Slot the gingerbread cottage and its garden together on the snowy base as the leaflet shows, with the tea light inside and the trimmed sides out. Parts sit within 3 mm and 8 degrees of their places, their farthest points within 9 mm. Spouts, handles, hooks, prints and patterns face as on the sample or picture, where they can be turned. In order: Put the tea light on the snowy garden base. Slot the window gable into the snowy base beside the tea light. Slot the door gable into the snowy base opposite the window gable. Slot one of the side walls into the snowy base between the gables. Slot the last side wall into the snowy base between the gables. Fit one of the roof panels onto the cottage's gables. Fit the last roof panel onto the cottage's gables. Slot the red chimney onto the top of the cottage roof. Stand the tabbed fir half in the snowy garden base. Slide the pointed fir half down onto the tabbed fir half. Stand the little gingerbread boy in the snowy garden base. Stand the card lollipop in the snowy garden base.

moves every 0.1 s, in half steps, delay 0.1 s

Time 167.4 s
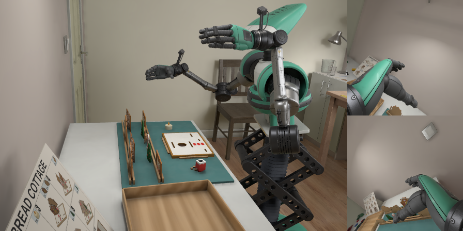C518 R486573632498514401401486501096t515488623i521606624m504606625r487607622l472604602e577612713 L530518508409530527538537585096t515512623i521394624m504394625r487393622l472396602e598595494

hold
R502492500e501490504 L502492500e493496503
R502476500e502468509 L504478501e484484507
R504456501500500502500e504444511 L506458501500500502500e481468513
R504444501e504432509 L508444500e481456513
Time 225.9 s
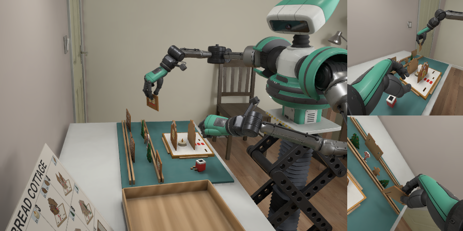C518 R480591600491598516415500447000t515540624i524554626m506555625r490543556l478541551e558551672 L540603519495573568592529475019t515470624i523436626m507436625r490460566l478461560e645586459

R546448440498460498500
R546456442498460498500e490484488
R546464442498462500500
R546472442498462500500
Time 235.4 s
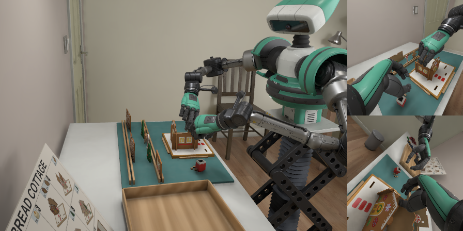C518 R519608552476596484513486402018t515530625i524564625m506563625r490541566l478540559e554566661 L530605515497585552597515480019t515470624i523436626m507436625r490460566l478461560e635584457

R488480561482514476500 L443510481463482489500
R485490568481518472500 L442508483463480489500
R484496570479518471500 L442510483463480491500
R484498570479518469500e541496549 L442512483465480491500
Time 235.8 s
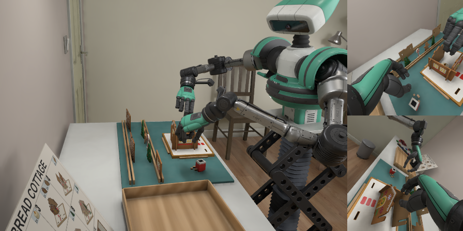C518 R518604562488596475502475403019t515530625i524564625m506564625r490540566l479539560e560565671 L520607511499594533599505489019t515470624i523436626m507436625r490460566l478461560e620584460

R484498570481518470500 L442512483465480493500
R482496570484518468500 L442512483464480495500
R484498570486518467500 L442512483464480495500
R484498570486516467500 L442512483464478497500
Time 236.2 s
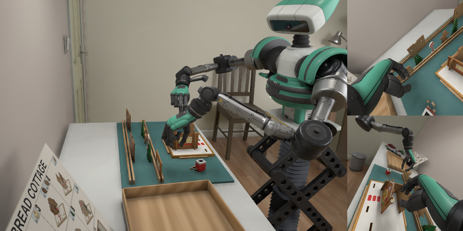C518 R515604577506592461481463409019t515530625i524564625m506564625r490540566l479539560e568565680 L507610505502600507600498505019t515470624i523436626m507436625r490460566l478461560e606583466

R484498570487516465500 L446512483466480497500
R484498570487516465500 L452514486468482498500
R484498570488516465500 L462512488476486499500
R486498571490514466500 L475508493482492500500
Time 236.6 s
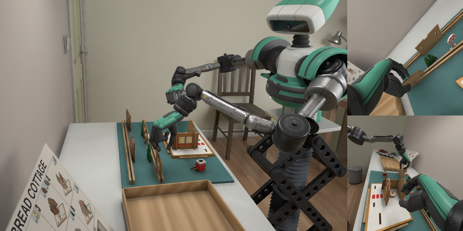C518 R513603589520586452464461415019t515530625i524564625m506564625r490540566l479539560e574564685 L498612501504599487598498518019t515470624i523436626m507436625r490460566l478461560e594581474

R487498565492512466500 L487504495490496500500
R489498557494512468500
R492500543495508475500e503492505
R494500529497506483500
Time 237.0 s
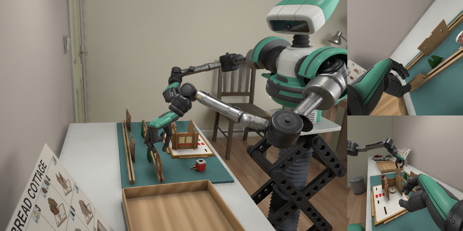C518 R511602603536575444446468422019t515530625i524564625m506564625r490540566l479539560e577563687 L494613500505598478597500522019t515470624i523436626m507436625r490460566l478461560e590580478

R497500518498502491500
R498500508
hold
hold
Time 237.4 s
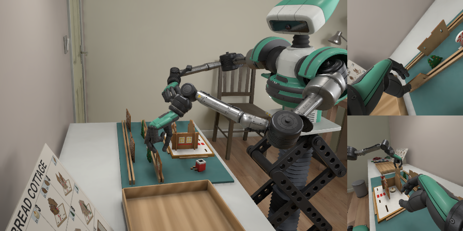C518 R510602606539572442443470424019t515530625i524564625m506564625r490540566l479539560e578562688 L494613500505598479598500522019t515470624i523436626m507436625r490460566l478461560e590581478

L500508498
L501518496
L501532494
L502538492t500498500i500503500m500503500
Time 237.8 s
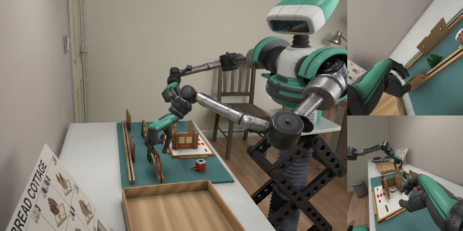C518 R510602606539572442443470424019t515530625i524564625m506564625r490540566l479539560e577562688 L494615500505598479598500522019t515470624i523436626m507436625r490460566l478461560e591581478

L502536492500500502500t500496500i500506500m500505500
L501526494t500496500m500505500
Lt500496501i500506500m500506500
L500502498t500497501i500506500m500505500
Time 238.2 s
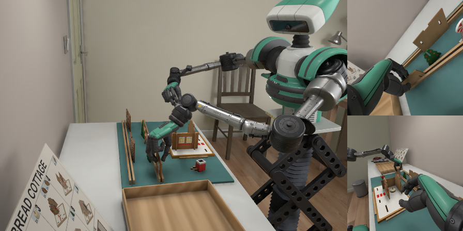C518 R510602606539572442443470424019t515530625i524564625m506564625r490540566l479539560e577562688 L494621498505598478598500522011t515467624i524441626m507441625r490460566l478461560e592584478

Lt500496500i500506500m500506500
Lt500494500i500505500m500506500
Lt500494500
Lt500496499i499503499m499501499
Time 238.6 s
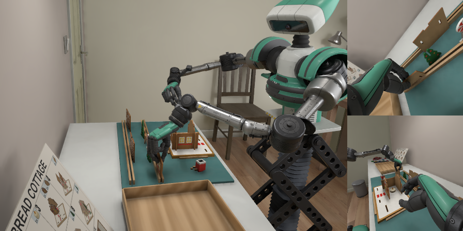C518 R510602606539572442443470424019t515530625i524564625m506564625r490540566l479539560e577562688 L494622498504598478598500522002t515464625i524447626m507447626r490460566l478461560e593584477

Lt500492496i499505497m499503497r500500498l500500499
Lt501488495i498507497m499505496r500500497l501500497
Lr500500497
L502496500m500504498r500500497l501499497
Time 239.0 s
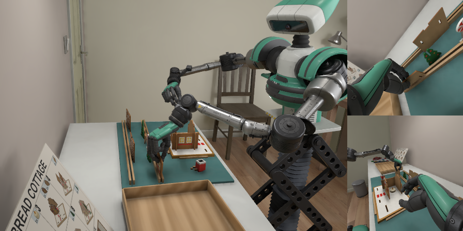C518 R510602606539572442443470424019t515530625i524564625m506564625r490540566l479539560e577562688 L494622498504598478598500522000t515463624i524448626m506448625r490460564l479461558e593584477

L502488500r500500497l501499497
L500476500r500500497
L500462500
L500460500t501490497i499506498r500499497l500500498
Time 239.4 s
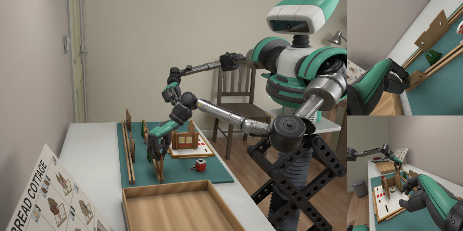C518 R510602606539572442443470424019t515530625i524564625m506564625r490540566l479539560e577562688 L494619498504598478598501522000t515463624i524448626m506448625r490460560l479460554e592583477

L500466500l500500498
L500480500r500499497
Ll500499499
hold
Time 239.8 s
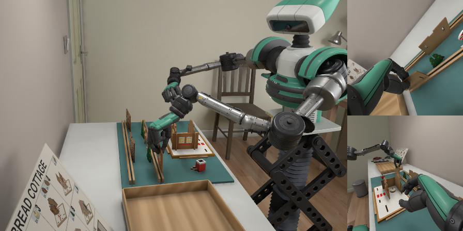C518 R510602606539572442443470424019t515530625i524564625m506564625r490540566l479539560e577562688 L494613498504598478598500522000t515463624i524448626m506448625r490459558l479460552e591581477

Lr500499499l500499499
hold
L502498500
L503490507500504500500r499499499l500499500
L504478513500508500500e497488493
L507458526500516498500
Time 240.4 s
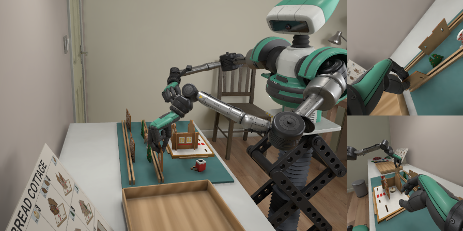C518 R510602606539572442443470424019t515530625i524564625m506564625r490540566l479539560e577562688 L495612499504598478598500520000t515463624i524448626m506448625r490458556l478458551e591581477

L511442539502524498500
L514428552502532498500
L517420558504536499500
L518420565505538497500
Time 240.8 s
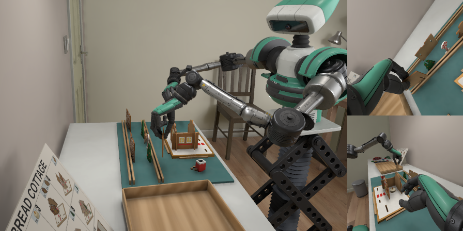C518 R510602606539572442443470424019t515530625i524564625m506564625r490540566l479539560e577562688 L496600507501598479600499503000t515463624i524448626m506448625r490458556l478458551e590578475

L518426565503538496500
L518434565502538498500
L520440565502540498500
L520448565502540498500
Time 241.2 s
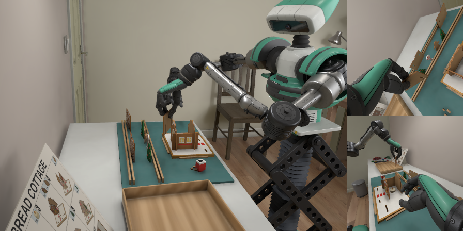C518 R510602606539572442443470424019t515530625i524564625m506564625r490540566l479539560e577562688 L500586521498598481597498477000t515463624i524448626m506448625r490458556l478458551e586573477

L518454565502540498500
L518464565502540498500
L518474563500540498500m499503499r500499500
L518482565500540498500
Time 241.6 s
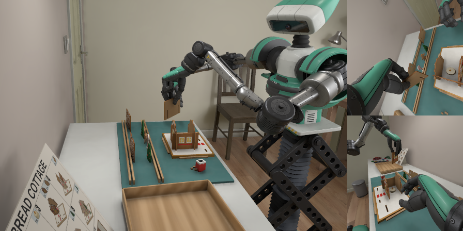C518 R510602606539572442443470424019t515530625i524564625m506564625r490540566l479539560e577562688 L503578534494598484587497450000t515463624i524448626m506448625r490458556l478458551e582570480

L518490565500540500500
L520496565500540500500
L520504565500540500500
L518512565500538500500
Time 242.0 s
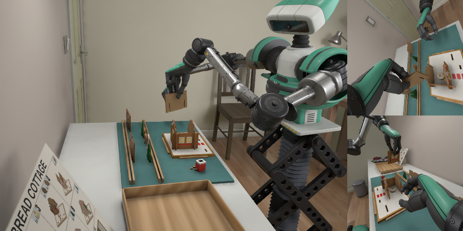C518 R510602606539572442443470424019t515530625i524564625m506564625r490540566l479539560e577562688 L506576545490598485572496431000t515462624i524448626m506447626r490457556l478458551e579569485

L518520565500538500500
L518528563498540502500
L518536563498540502500
L517546560498536502500
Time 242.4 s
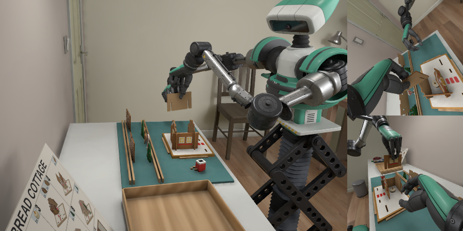C518 R510602606539572442443470424019t515530625i524564625m506564625r490540566l479539560e577562688 L510580558487598487551495414000t515462624i524448626m506447626r490457556l478458551e577571491

L516554552498532500500
L512556541500524500500e504518513
L509554526500516500500
L504542513500510502500
